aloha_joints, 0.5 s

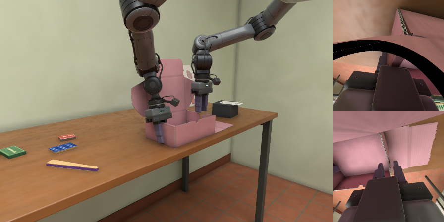R joints 53 29 -83 86 -74 -31 140, 428 -141 96, 1 0 -100, 0 -100 0, 30. L joints 57 11 -101 53 -68 -5 133, 415 108 18, -26 0 -97, -1 -100 0, 13. Torso joints 576. Base. Camera -228 715 326, 70 -68 -22, -70 -72 0
[1.002, 0.184, -1.770, 0.933, -1.190, -0.096, 2.325, 0.14, 0.922, 0.511, -1.446, 1.496, -1.291, -0.538, 2.440, 0.32, 0.576, 0.000, 0.000, 0.000]

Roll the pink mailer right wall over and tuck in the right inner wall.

[0.987, 0.148, -1.780, 0.855, -1.208, -0.045, 2.293, 0.10, 1.017, 0.760, -1.571, 1.631, -1.184, -0.405, 2.362, 0.00, 0.575, 0.000, 0.000, 0.000]
